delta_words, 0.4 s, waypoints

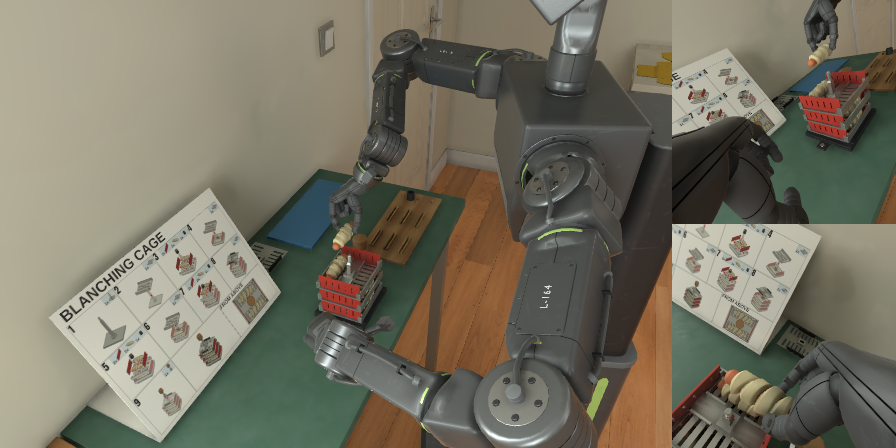R -12 672 897, 3 94 -35, -90 17 39, 14, tips 13 20 104, 12 56 105, 5 38 52, -9 36 47, -18 35 43. L -30 722 620, 20 93 31, 59 14 -79, 18, tips 14 -18 90, 14 -61 91, 5 -36 62, -8 -34 56, -18 -33 50. Base. Camera 855, -3 59 81, 100 5 0

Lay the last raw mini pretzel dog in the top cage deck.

R right 38 down 38 near 47 cw 2 close 14t501512497i502489497m500499502r500500500l501499501 L right 0 open 1t500500500i501500501m500500500r500500499l500500500 B500499501
